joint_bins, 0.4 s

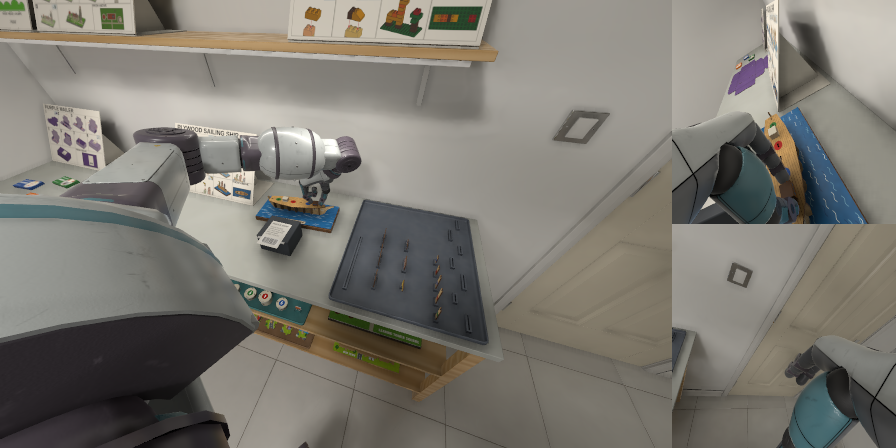R joints 109 56 -51 119 -108 102 -127, 648 -246 496, 0 0 -100, 100 0 0, 119, tips 21 -14 152, 30 130 154, 6 130 155. L joints 82 72 -71 96 58 -112 148, 584 629 95, 1 3 -100, 59 -81 -2, 10, tips 21 -36 153, 24 -77 155, 9 -56 79. Torso joints 475. Base. Head 48 44. Camera 174 61 641, 49 53 -69, 74 -68 0

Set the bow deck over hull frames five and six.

128 128 128 128 128 128 128 255 128 128 128 128 128 128 128 128 128 128 128 128 128 128 128 128 46 128 135 128 127 120 127 128 127 131 128 128 128 128 128 128
